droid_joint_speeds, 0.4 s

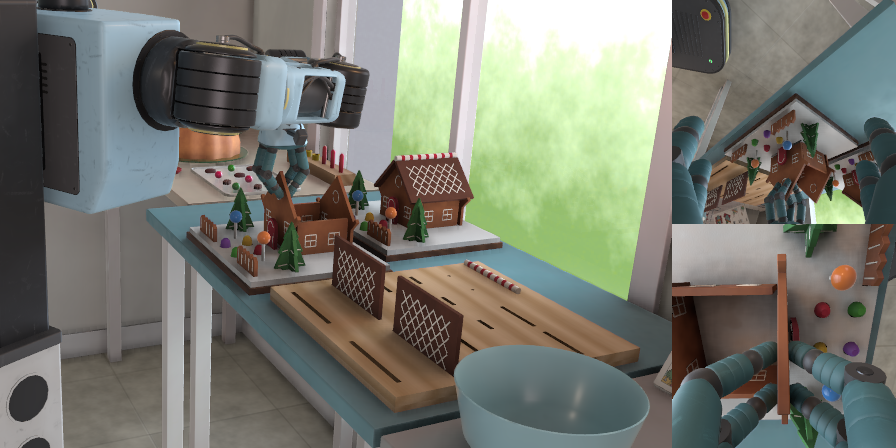R joints 83 4 -85 58 -99 90 85, 548 6 954, 0 0 -100, -86 51 0, 2, tips 19 -10 130, 19 9 131, -19 9 131, -19 -9 131. L joints 112 79 -109 100 -63 78 31, 468 328 1044, 10 -43 -90, 98 22 1, 112, tips 19 66 131, 19 -66 131, -19 -66 131, -19 66 131. Torso joints 719. Base. Camera -704 -878 1352, 82 50 -29, 53 -84 6

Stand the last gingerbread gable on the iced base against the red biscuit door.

[-0.01, -0.01, -0.01, -0.02, -0.01, -0.01, -0.01, 1.00, 0.000, 0.000, 0.000, 0.000, 0.000, 0.000, 0.000, 0.000, 0.000, 0.000, 0.000, 0.000, 0.00, 0.00, 0.00, 0.00, 0.00, 0.00, 0.00, 0.00, 0.000, 0.000, 0.000, 0.000, 0.000, 0.000, 0.000, 0.000, 0.000, 0.000, 0.000, 0.000, 0.000, 0.000, 0.000, 0.000]
